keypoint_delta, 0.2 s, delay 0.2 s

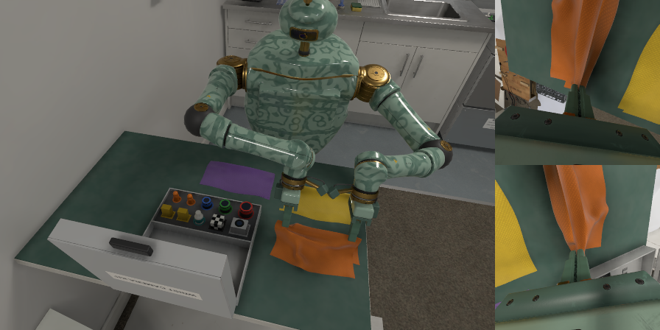R 124 740 543, -9 94 -33, -21 -35 -92, 2. L 306 740 496, -8 94 -34, 22 35 91, 2. Base. Camera 798, 1 69 73, 100 -1 0

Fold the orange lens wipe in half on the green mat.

R505521525499498493501501501 L506521525499497493501500501 B500500500
